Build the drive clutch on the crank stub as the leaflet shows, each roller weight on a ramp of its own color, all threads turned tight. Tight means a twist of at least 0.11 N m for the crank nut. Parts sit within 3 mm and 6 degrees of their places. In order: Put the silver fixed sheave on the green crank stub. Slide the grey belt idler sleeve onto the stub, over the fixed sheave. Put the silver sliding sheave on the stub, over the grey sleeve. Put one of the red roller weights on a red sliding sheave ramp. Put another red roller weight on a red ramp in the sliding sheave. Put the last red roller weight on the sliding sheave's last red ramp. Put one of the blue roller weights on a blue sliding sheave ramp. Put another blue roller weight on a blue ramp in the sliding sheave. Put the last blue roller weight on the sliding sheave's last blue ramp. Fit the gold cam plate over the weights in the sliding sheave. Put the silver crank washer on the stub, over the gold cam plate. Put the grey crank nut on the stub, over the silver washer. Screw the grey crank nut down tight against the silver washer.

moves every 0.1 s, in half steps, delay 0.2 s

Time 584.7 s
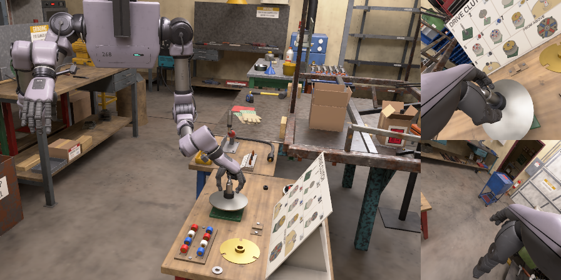C521 R381596514500600500516500401096t515488623i526605624m505606625r484606622l460602603e340608577 L523668562500600500400500504050t515485624i523421625m505421625r489460566l473463559e472621641

L524420509500496500500
L544450517
L570484529503494501500
L593508539503494501500
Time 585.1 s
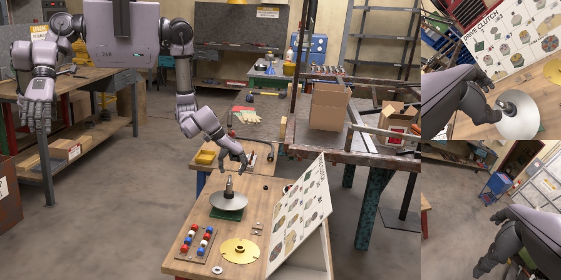C521 R381596514500600500516500401096t515488623i526605624m505606625r484606622l460602603e340608577 L525650562500600499400500502050t515486624i523421625m505421625r489460566l473463559e476621640

L606530542500494500500
L610544544500494500500
L609550545500494500500
L609550545500494500500
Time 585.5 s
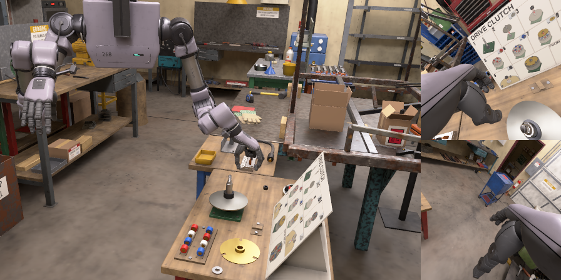C521 R381596514500600500516500401096t515488623i526605624m505606625r484606622l460602603e340608577 L542650569500600500400500499050t515486624i523421625m505421625r489460566l473463559e497616648

L609552545500494500500
L607552544499494498500
L607552544499494498500
L610552547499494498500
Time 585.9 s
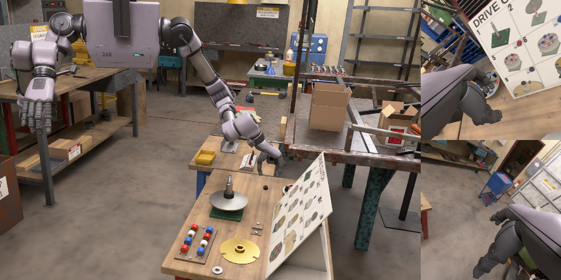C521 R381596514500600500516500401096t515488623i526605624m505606625r484606622l460602603e340608577 L565661578499600500400499494050t515486624i523421625m505421625r489460566l473463559e515605655

L609550545499494498500
L602548542
L578538531500498500500
L557530523
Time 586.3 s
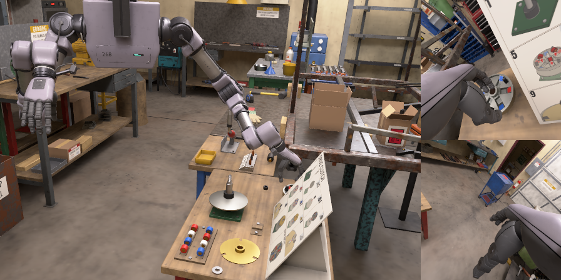C521 R381596514500600500516500401096t515488623i526605624m505606625r484606622l460602603e340608577 L587671587500600500401499490050t515486624i523421625m505421625r489460566l473463559e523599654

L527514509
L507506503501500497500
hold
hold
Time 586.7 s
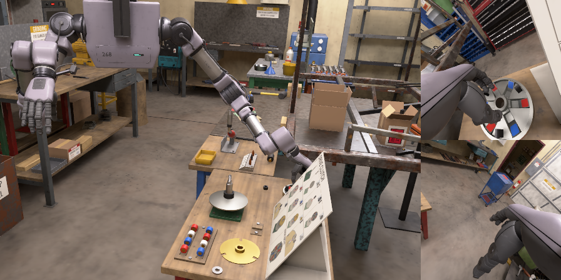C521 R381596514500600500516500401096t515488623i526605624m505606625r484606622l460602603e340608577 L600677592499600500401499489050t515486624i523421625m505421625r489460566l473463559e524599648

hold
hold
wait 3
L499514498t500497500i500503500m500503500
L499526498t501491500i500504500r500500499
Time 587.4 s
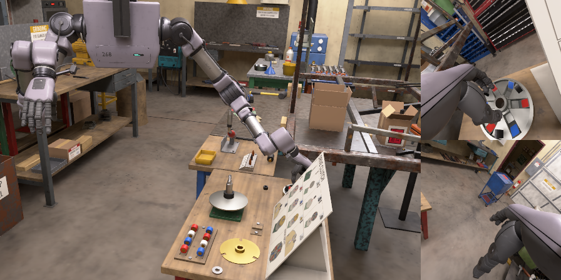C521 R381596514500600500516500401096t515488623i526605624m505606625r484606622l460602603e340608577 L600677592500600500401500489050t515486624i523421625m505421625r489460566l473463559e524600648

L499536498t500498500i500501500m500501500r500500501
L500534500t500497500i500502500m500502500r500500501
L500530500t501489498i499507499m500507498r500500498l500499499
L500520500t500498500i500503500m500503500r500500499l500500501
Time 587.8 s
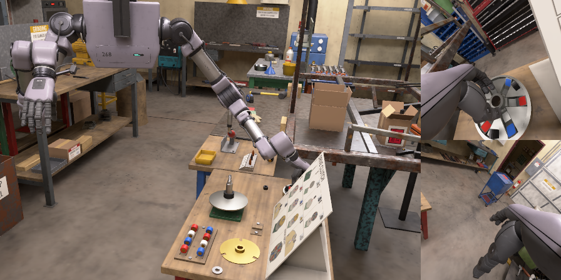C521 R381596514500600500516500401096t515488623i526605624m505606625r484606622l460602603e340608577 L600683592500600500401500489043t515481624i523423625m505423625r489460566l473463559e522602644

L500510500t500502500i500504500m500504500l500500501
Li500499501m500503501r500500501
Lm500504500
L498502501i500498500m500504500
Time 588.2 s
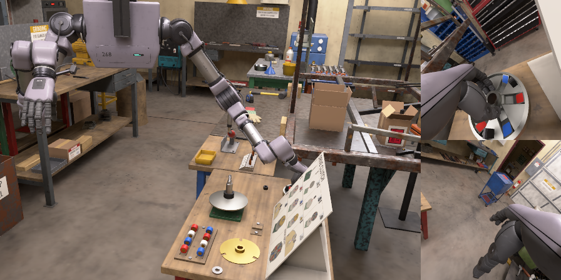C521 R381596514500600500516500401096t515488623i526605624m505606625r484606622l460602603e340608577 L600686592500600500401500489036t515479624i523428625m505428625r489460565l473463560e520603641

Lt500493499i500504499m500503499l500500499
Lt501482496i499510498m500508497r500500498l500500498
Lt502472492i499515497m500513495r500500497l500500497
Lt503471491i499514496m500514494r500500497
Lt503471491i499515496m500515495r500500497l500500498
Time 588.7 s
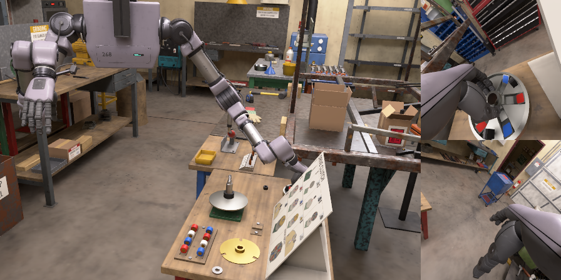C521 R381596514500600500516500401096t515488623i526605624m505606625r484606622l460602603e340608577 L600686592500600500401500489032t515477623i523430625m505431625r489460565l473463558e520604641

Lt504471491i499516496r500500497l500500498
Ll500500498
Lr500499497l500500498
hold
